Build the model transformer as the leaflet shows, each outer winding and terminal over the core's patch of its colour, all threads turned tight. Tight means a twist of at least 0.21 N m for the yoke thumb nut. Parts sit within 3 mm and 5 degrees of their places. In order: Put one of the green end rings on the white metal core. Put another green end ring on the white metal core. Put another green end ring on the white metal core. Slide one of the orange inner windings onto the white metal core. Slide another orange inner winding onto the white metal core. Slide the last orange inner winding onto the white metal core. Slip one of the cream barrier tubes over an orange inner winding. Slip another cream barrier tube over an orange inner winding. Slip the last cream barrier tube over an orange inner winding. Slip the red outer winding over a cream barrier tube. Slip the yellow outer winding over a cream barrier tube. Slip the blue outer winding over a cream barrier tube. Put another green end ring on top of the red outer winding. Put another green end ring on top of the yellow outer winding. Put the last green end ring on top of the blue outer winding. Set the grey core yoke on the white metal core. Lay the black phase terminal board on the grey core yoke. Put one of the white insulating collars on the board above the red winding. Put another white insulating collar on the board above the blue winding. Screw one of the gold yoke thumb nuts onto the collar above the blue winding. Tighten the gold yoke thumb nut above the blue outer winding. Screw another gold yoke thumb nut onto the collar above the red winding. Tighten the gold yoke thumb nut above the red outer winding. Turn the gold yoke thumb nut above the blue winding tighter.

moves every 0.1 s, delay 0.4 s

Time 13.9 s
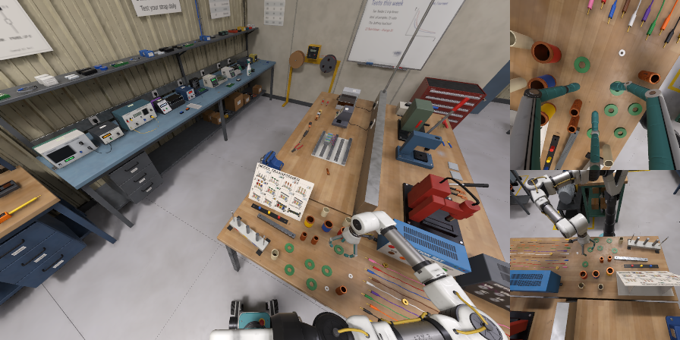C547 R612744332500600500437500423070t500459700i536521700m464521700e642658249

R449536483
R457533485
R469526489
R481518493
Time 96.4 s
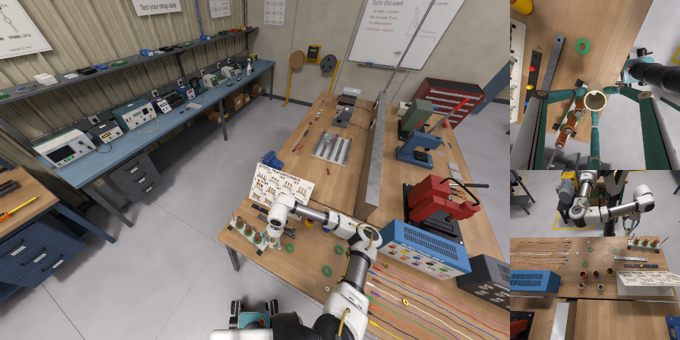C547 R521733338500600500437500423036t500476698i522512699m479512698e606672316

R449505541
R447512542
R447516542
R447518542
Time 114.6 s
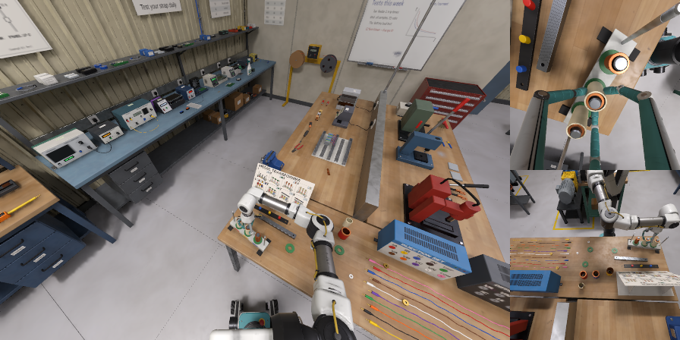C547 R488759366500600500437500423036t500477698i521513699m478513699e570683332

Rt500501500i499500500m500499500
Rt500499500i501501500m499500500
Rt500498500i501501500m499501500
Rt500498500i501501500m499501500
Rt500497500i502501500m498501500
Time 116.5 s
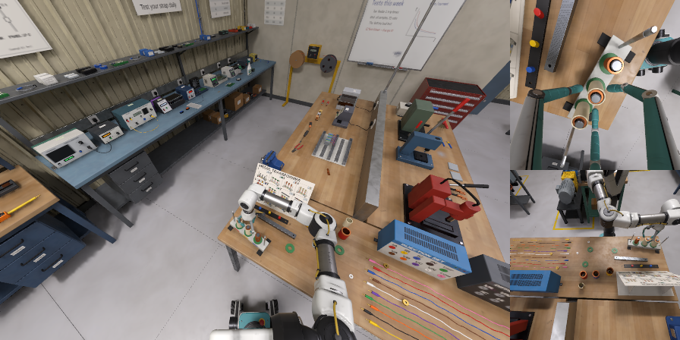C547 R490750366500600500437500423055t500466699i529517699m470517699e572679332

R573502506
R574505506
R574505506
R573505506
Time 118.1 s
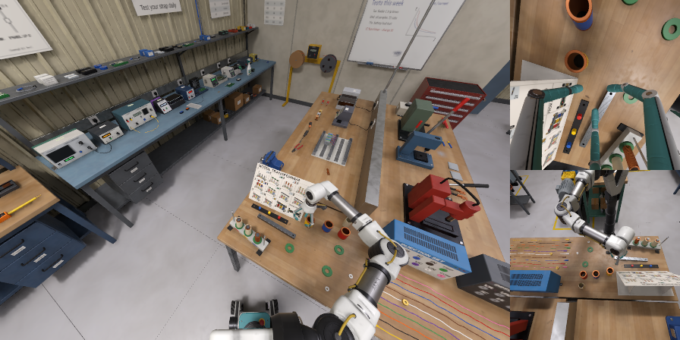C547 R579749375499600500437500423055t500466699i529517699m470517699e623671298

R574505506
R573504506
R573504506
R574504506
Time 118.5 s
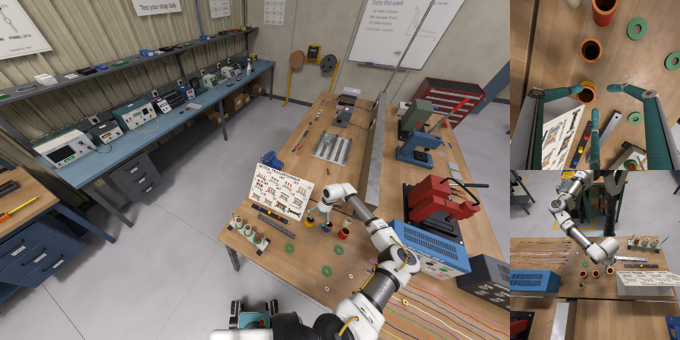C547 R599750378499600500437499423055t500466699i529517699m470517699e627670293

R574505506
R573505505
R567506505
R558508504
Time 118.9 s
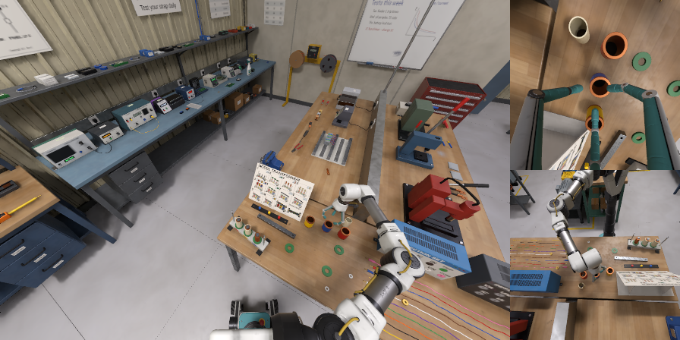C547 R623752380499600500437499423055t500466699i529517699m470517699e628670291

R544509502
R529509501
R515506499
hold
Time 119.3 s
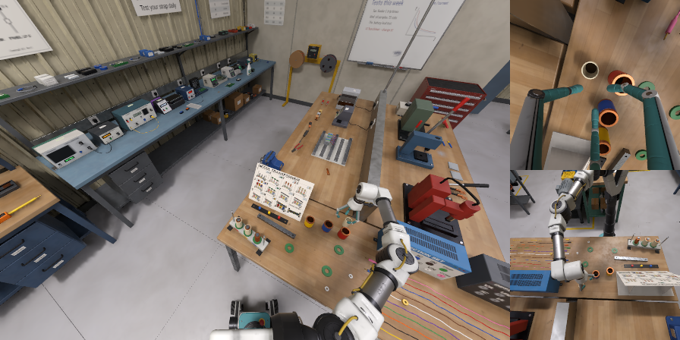C547 R648755383499600500437499423055t500466699i529517699m470517699e624671296

R501500498
hold
hold
hold
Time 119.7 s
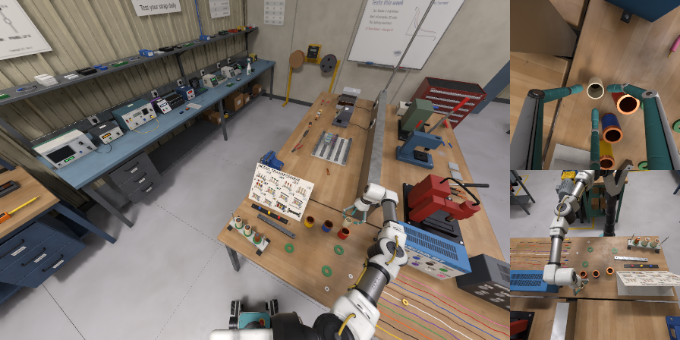C547 R655758383499600500437499423055t500466699i529517699m470517699e621672300

hold
hold
R498497497
R497497497
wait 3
R498501498
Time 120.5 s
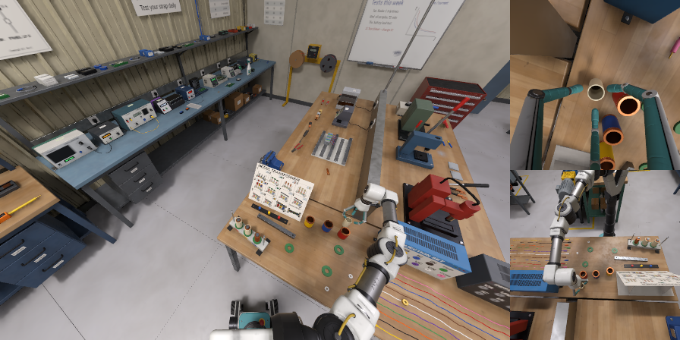C547 R656758383500600500437500423055t500466699i529517699m470517699e621672300

R498506498
R498514498
R498521498
R498526498
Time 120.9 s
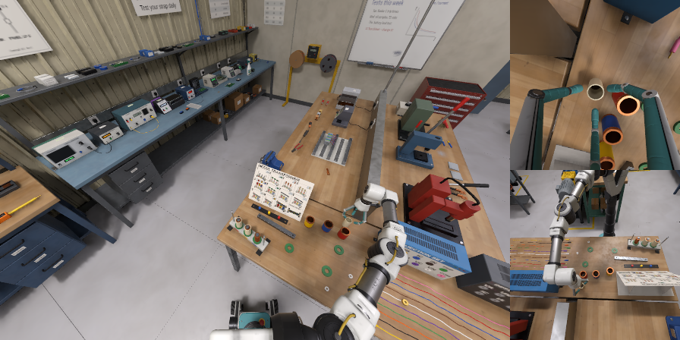C547 R655758383500600500437500423055t500466699i529517699m470517699e621672300

R498525498
R498519497
R498512497
hold
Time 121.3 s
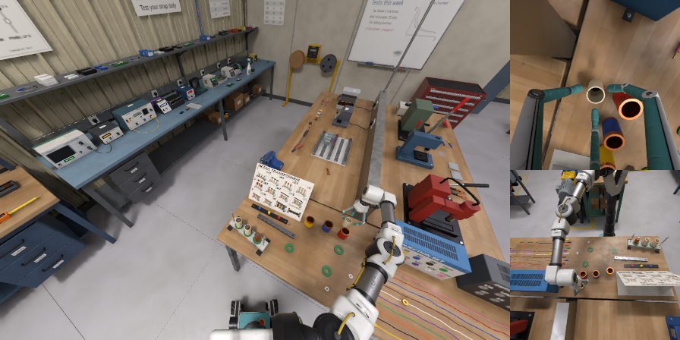C547 R656763383500600500437500423055t500466699i529517699m470517699e620674301

R498501497
hold
Rt500503500i498499500m502499500
Rt500508500i493496500m507496500
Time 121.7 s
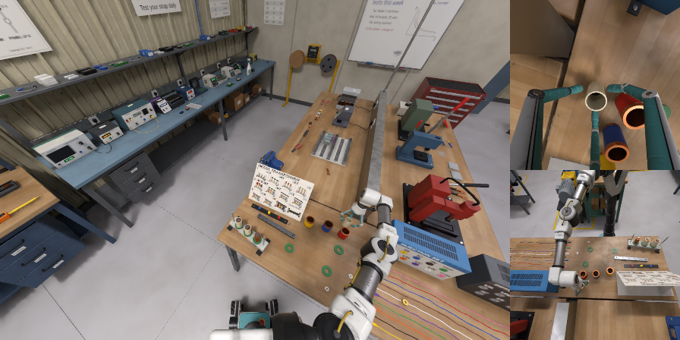C547 R656770383500600500437500423055t500466699i529517699m470517699e617677303

Rt500512500i490494500m510494500
Rt500501500i499500500m500499500
Rt500504499i495497499m505497499
Rt500508497i489494496m511494496
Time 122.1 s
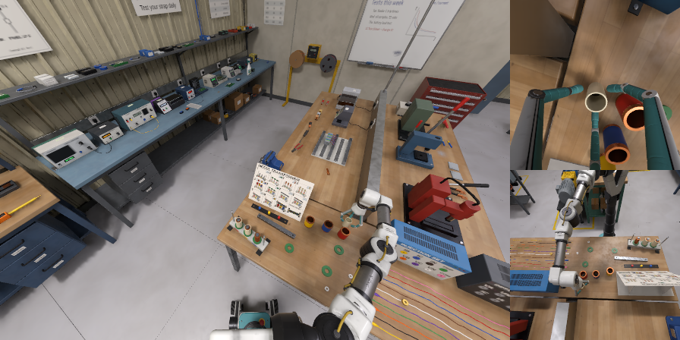C547 R656770383500600500437500423053t500468699i528516699m471517699e617678303

Rt500516496i481489495m519490495
Rt500513497i482490495
hold
Ri483490494m517490495
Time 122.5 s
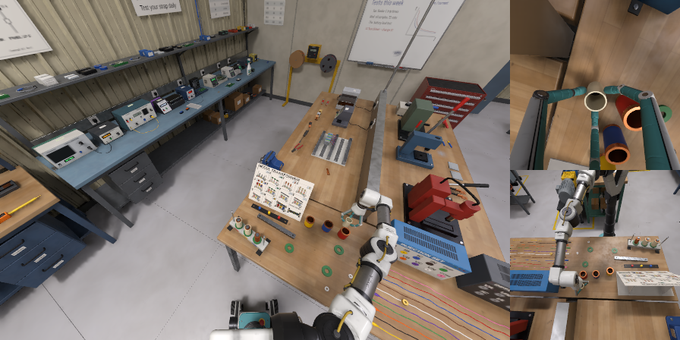C547 R656770383500600500437500423038t500475699i522513699m477513699e617678303

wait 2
R497495497
R496492497
R492483497
R485475495
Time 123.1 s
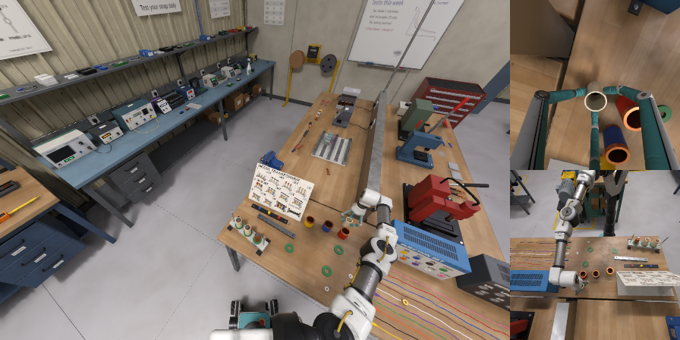C547 R656770383500600500437500423035t500477699i521512699m478512699e617678303

R473465493
R462459490
R451457489i483491495m518491495
R443459487
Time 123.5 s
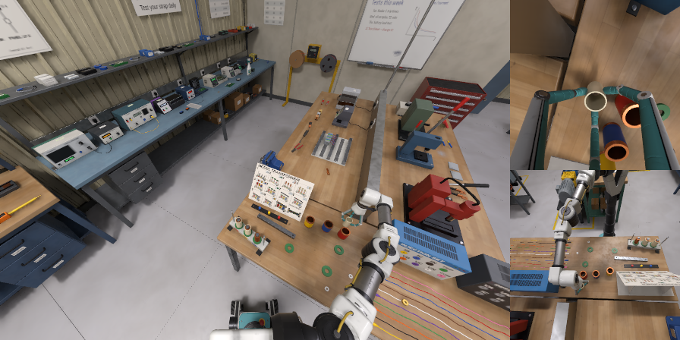C547 R655768383500600500437500423035t500477699i521512699m478512699e618677302

R437464486
R433471485
R430478485
R428483485
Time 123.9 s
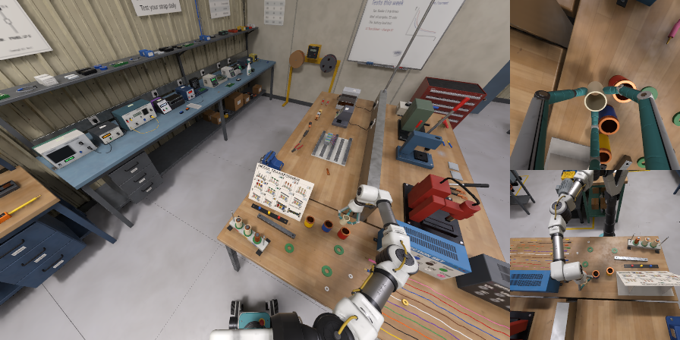C547 R643756381500600501437501423035t500477699i521512699m478512699e625672294

R427487485e501495499
R426489485e498498504
R426490484t500511497i482491494m518491494e496498508
R426490484
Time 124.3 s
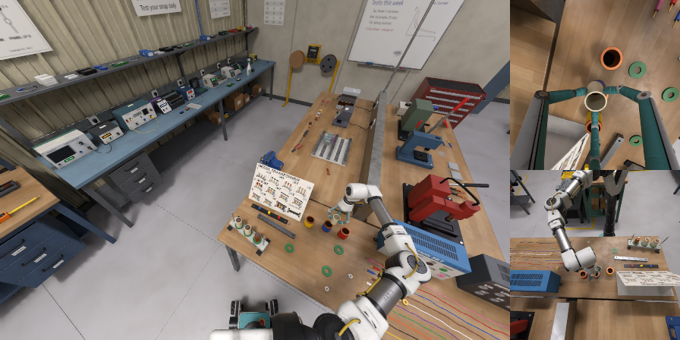C547 R623748377501600501437501423035t500477699i521512699m478512699e630669288

R427490484
R427490484
R426490485
R426490485
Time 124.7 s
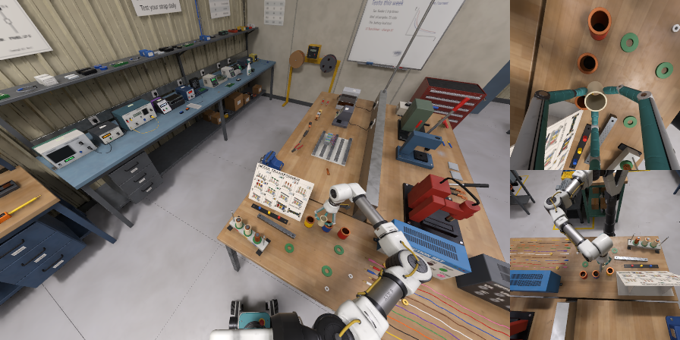C547 R597744372500600501437501423035t500477699i521512699m478512699e629667289

R426490485
R427490485
R427489484
R427489484
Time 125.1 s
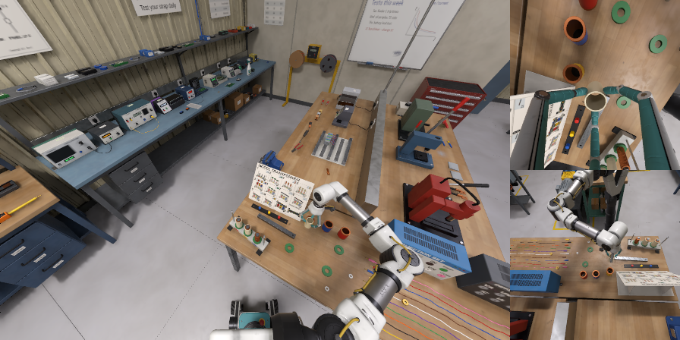C547 R578742369500600500437501423035t500477699i521512699m478512699e627668293

R426490485e469502533
R426490485e466500534
R426490485
R426490484
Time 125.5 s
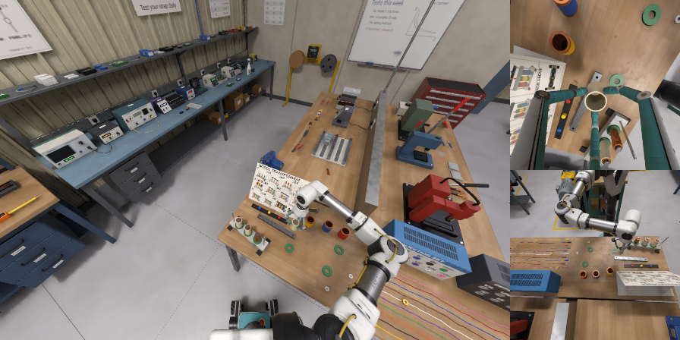C547 R552738364500600500437500423035t500477699i521513699m478512699e618669304

R427490484
R429491485
R435494486
R444497488
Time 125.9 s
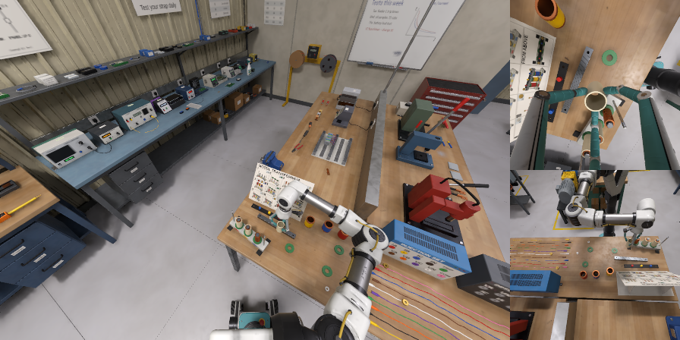C547 R533736360500600500437500423035t500477699i521513699m478512699e610669313

R459499491
R473501493
Ri482492494m519492494
hold
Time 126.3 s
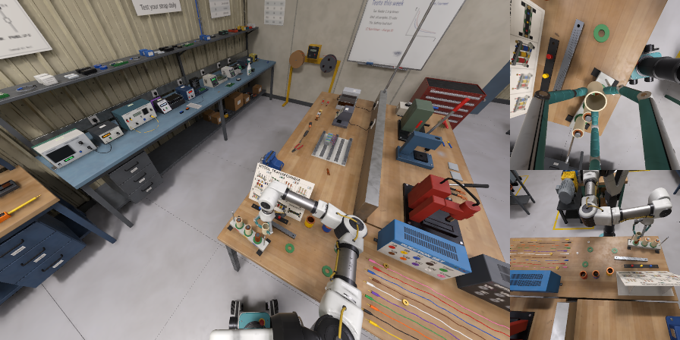C547 R510734355500600500437500423035t500477699i521513699m478512699e592670325

hold
hold
hold
hold
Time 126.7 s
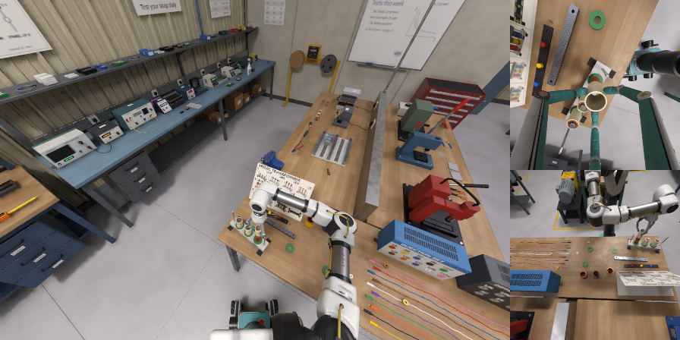C547 R503734354500600500437500423035t500477699i521513699m478513699e588671328

R499500499
R500500500
hold
hold
R499499499
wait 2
R498501499
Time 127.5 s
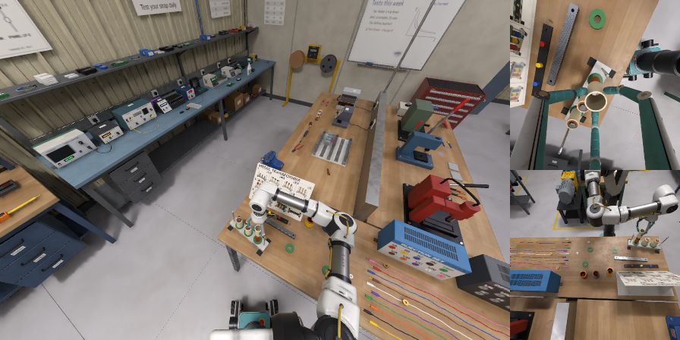C547 R504735354500600500437500423035t500477698i521513699m478513699e588671328

R498504498
R497508498
R497512498
R497516499
R497519499
R498523499
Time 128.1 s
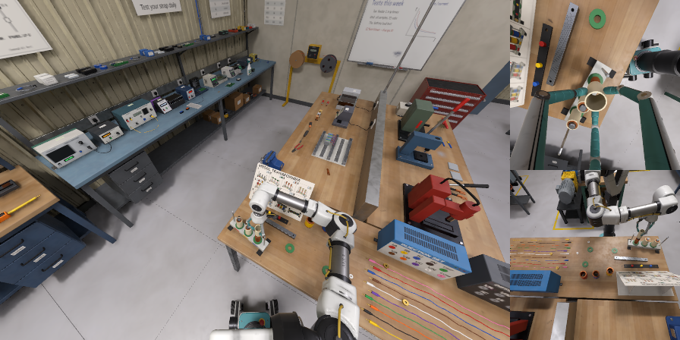C547 R503736354500600500437500423035t500477699i521513699m478513699e588671328

R499527499
R499532499
R499536499t500510498i481492494
R499536498
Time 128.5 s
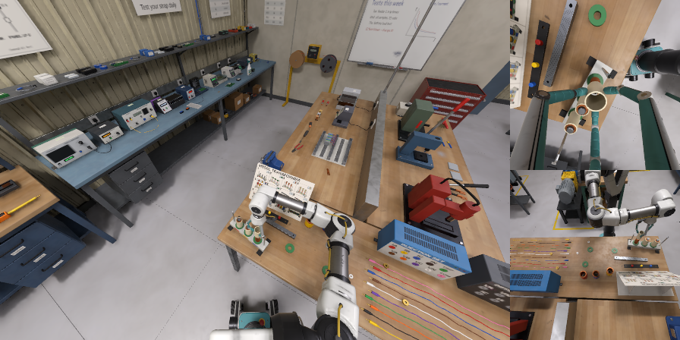C547 R503741354500600500437500423035t500477698i521513699m478513699e587674328

R499531499
R499523498
R499514499
hold
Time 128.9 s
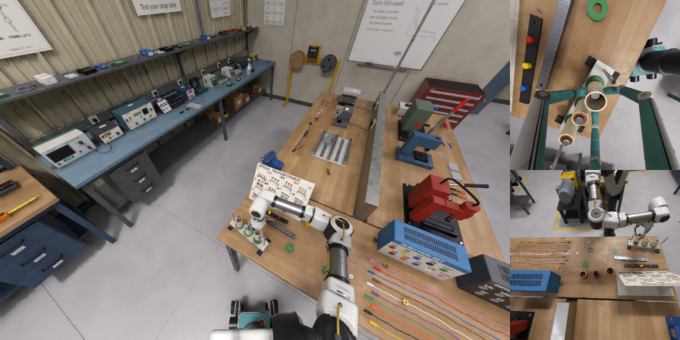C547 R503753354500600500437500423035t500477699i521513699m478513699e587680326

R499502499
hold
hold
Rt500507498i486494496m515494496
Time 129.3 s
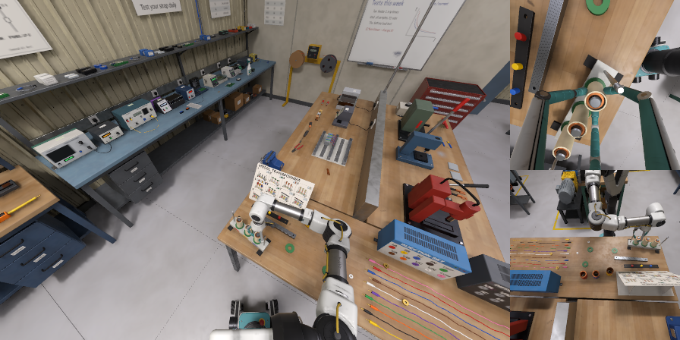C547 R503759354500600500437500423035t500477699i521513699m478513699e587682326

Rt500502500i495498499m505498499
Rt500499500i501500500m499500500
Rt500499500i501501500m499501500
Rt500498500i501501500m499501500
Rt500498500i502501500m498501500
Rt500497500i503502500m497502500
Rt500496500i502501500m498501500
hold
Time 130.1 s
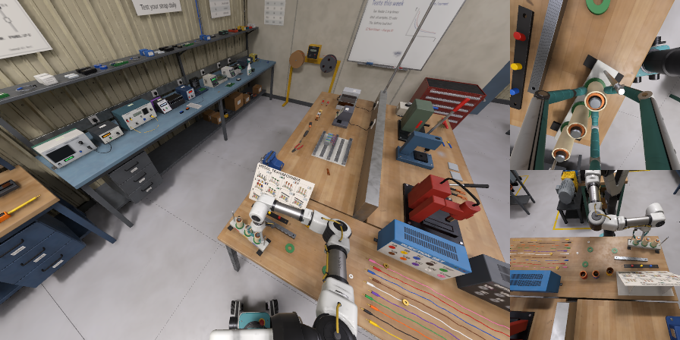C547 R503759354500600500437500423040t500475699i523514699m476514699e587683326

Rt500498500i501500500
R499498499t500497500i503501500m498501500
R499493499t500495500i504502500m497502500
R499486499m497502500
R500472499
R501458499t500498500i502501500m497501500e503477504
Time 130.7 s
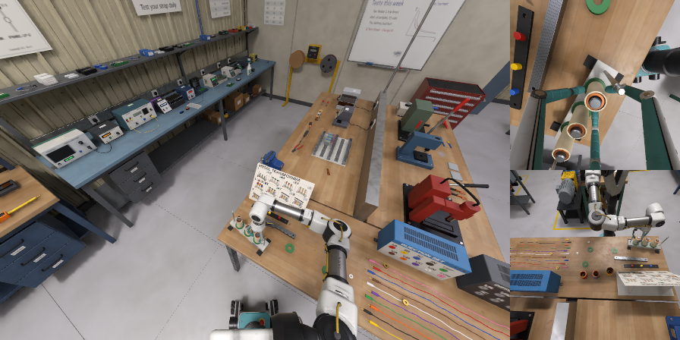C547 R503759354500600500437500423047t500470699i526515699m474515699e587683326

R503445499t500492500i507504500m493504500
R507437499m493504500
R517440500
R529450501i502501500
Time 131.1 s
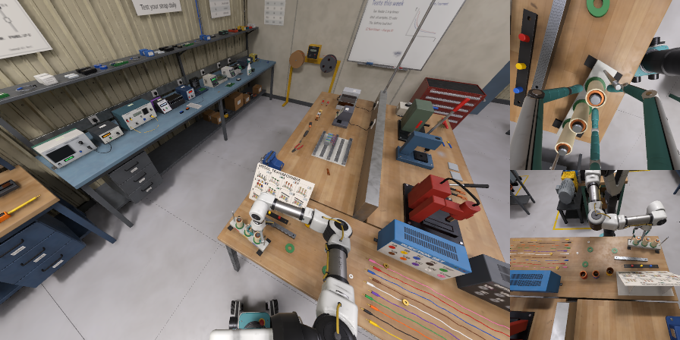C547 R503754354500600500437500423055t500466699i529517699m471517699e587681326

R544468502
R555484502
R565498503
R569506504
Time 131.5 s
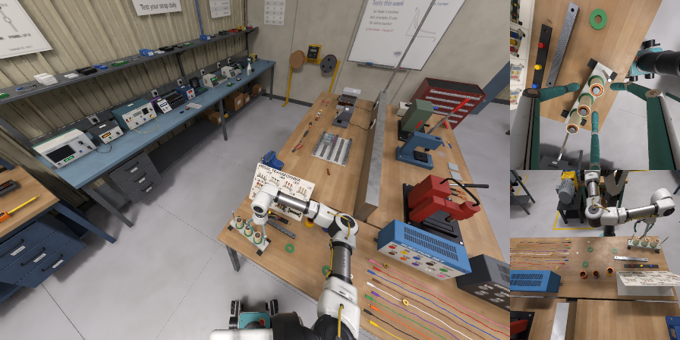C547 R508734354500600500437500423071t500458699i536521699m463521699e592670326

R571510504
R572513504
R572513504
R572513504
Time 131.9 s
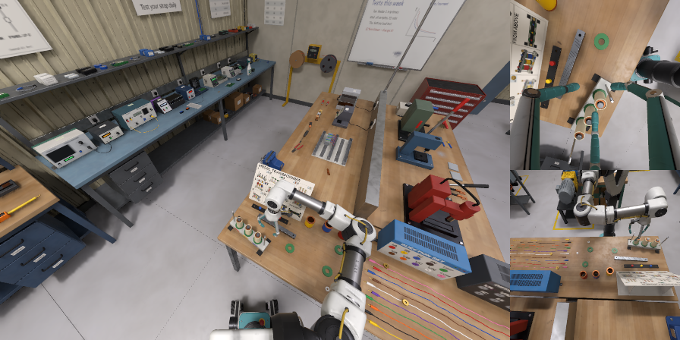C547 R524731355500600500437500423071t500458699i536521699m463521699e602668320

R572513504
R572513504
R572513504
R572514504e526495460
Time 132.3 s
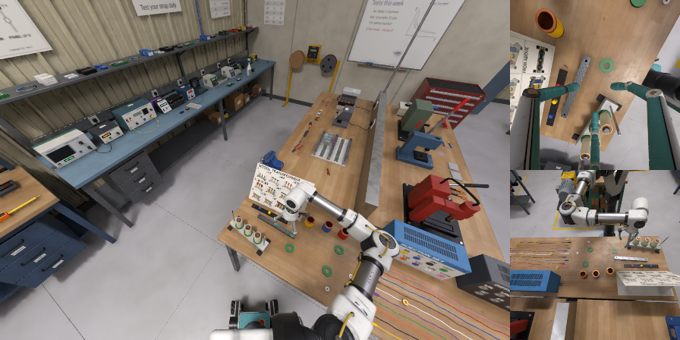C547 R549736357499600500437500423071t500458699i536521699m463521699e619669304

R572513505e521494465
R572513504
R572513504
R572514504
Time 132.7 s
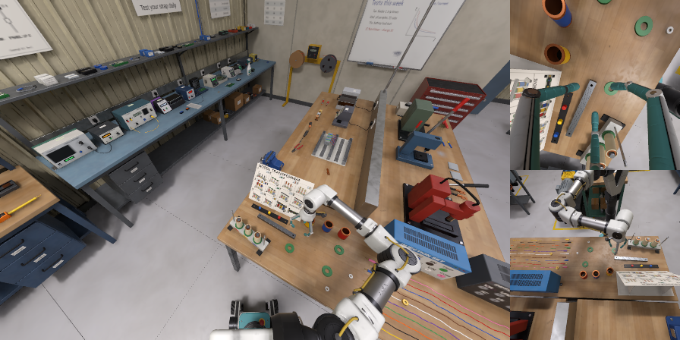C547 R571740359499600500437500423071t500458699i536521699m463521699e628668291

R573513504
R573513504
R573513504
R572513504
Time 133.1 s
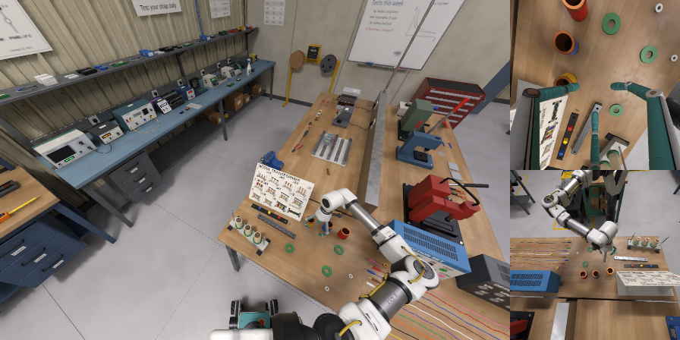C547 R591745361499600500437499423071t500458699i536521699m463521699e632667283

R572513504
R569514504
R562514503
R551515502
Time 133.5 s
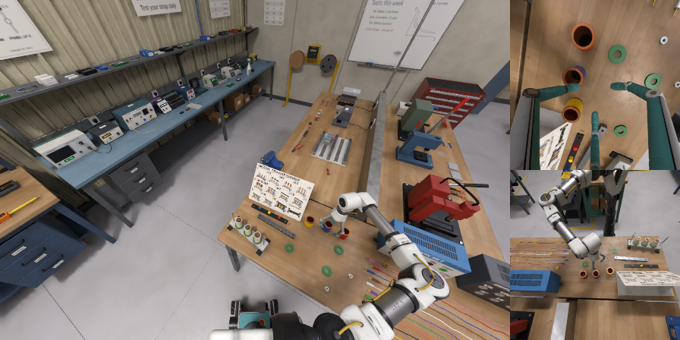C547 R614749363499600500437499423071t500458699i536521699m463521699e635667277

R536513501
R522511501
hold
R504503499
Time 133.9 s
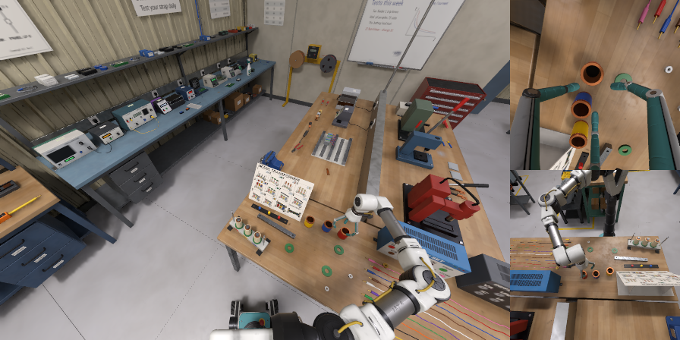C547 R635754364499600500437499423071t500458699i536521699m463521699e635668275

hold
hold
hold
hold
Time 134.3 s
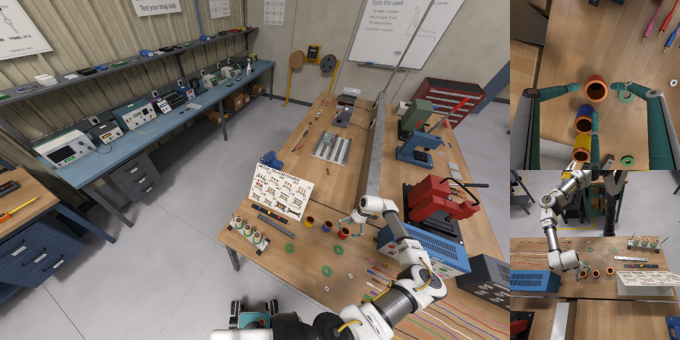C547 R643758365499600500437500423071t500458699i536521699m463521699e635670276

R498501499
R498506499
R498515499
R499522499
R499526499
R499525499
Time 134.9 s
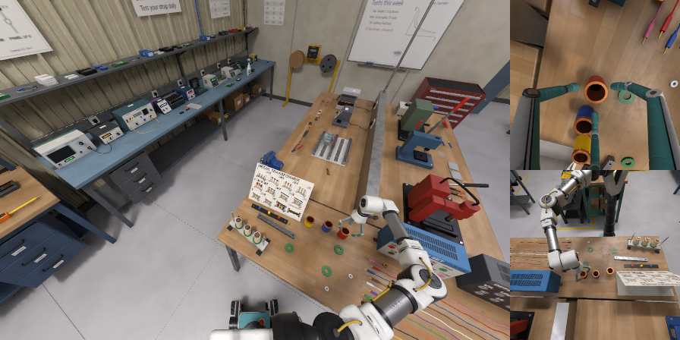C547 R643759365500600500437500423071t500458699i536521699m463521699e635670276

R498519499
R498512499
R499506499
hold
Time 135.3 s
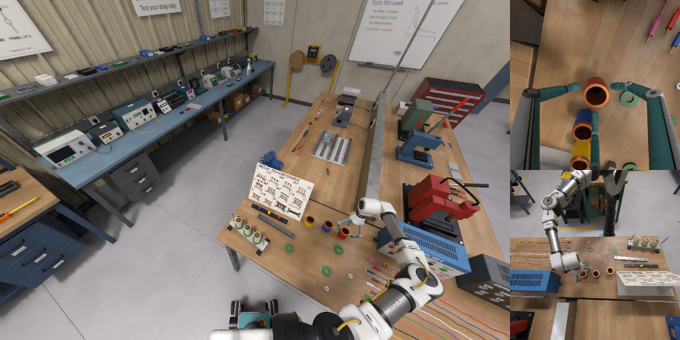C547 R643765365500600500437500423071t500458699i536521699m463521699e634672277

hold
Rt500503500i498499500m502499500
Rt500508500i493496500m507496500
Rt500512500i490494500m510494500
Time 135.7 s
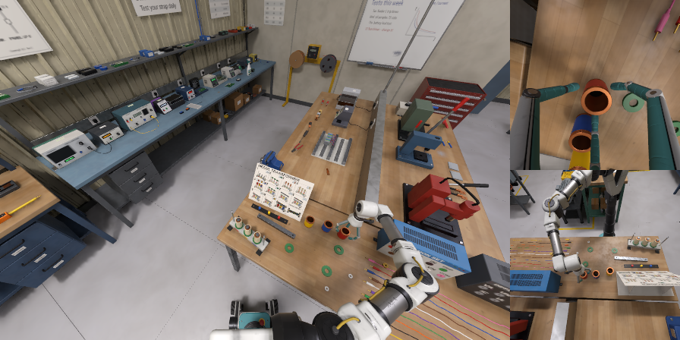C547 R643770365500600500437500423071t500458699i536521699m463521699e633674278

Rt500502500i497498500m503498500
Rt500505499i492495498m509495498
Rt500509498i485491496m516491496
Rt500514496i480489494m521488494
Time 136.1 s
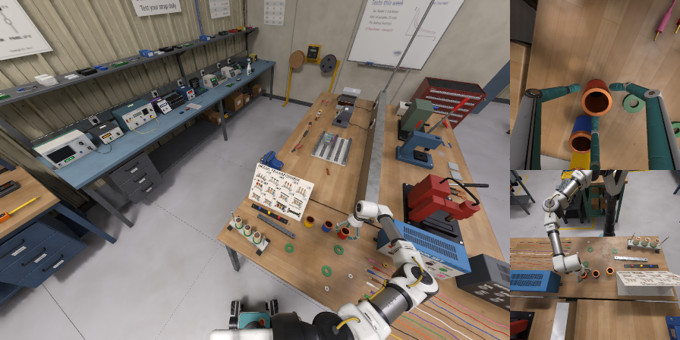C547 R643770365500600500437500423058t500466699i531518700m468518700e633674278

hold
hold
hold
hold
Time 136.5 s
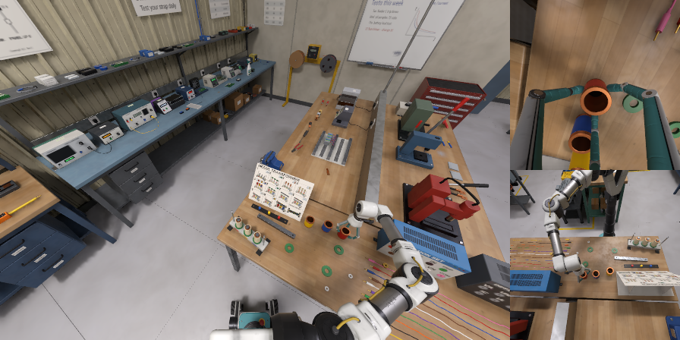C547 R643771365500600500437500423052t500470698i529515699m470517699e633674278

hold
R497497498
R497496498
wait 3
R499494499
R498490499e500495503
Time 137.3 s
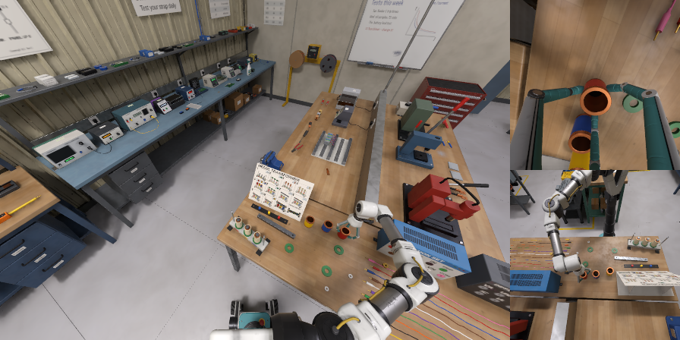C547 R643770365500600500437500423052t500469698i529515699m470516699e633674278

R495481499e501492501
R490471499
R482457500i481492495
R473449501
R462448502
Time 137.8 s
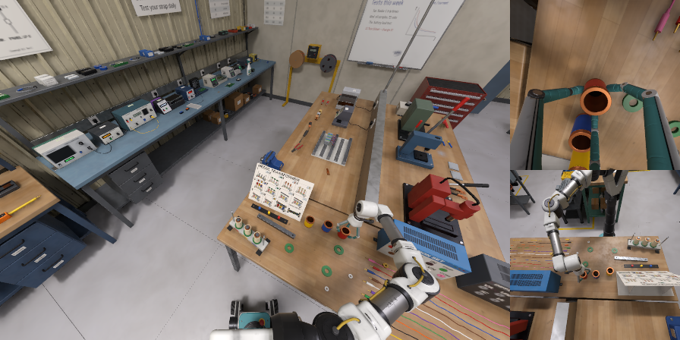C547 R643769365500600500437500423052t500469698i529515699m470516699e633673278

R453452502
R443463503
R436472503
R431481504
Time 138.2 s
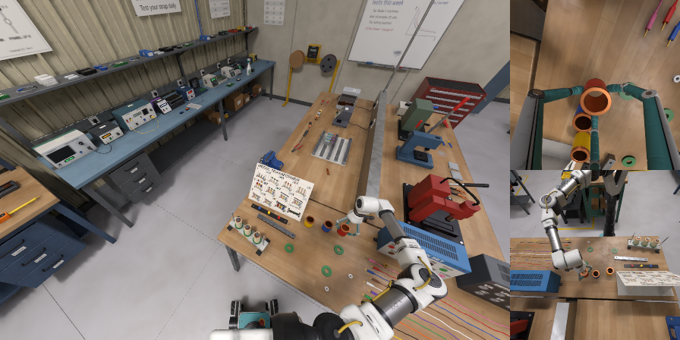C547 R637757365500600500437500423052t500469698i529516699m470516699e634669276

R429486504
R427489504
R426490505
R425490504e485503528
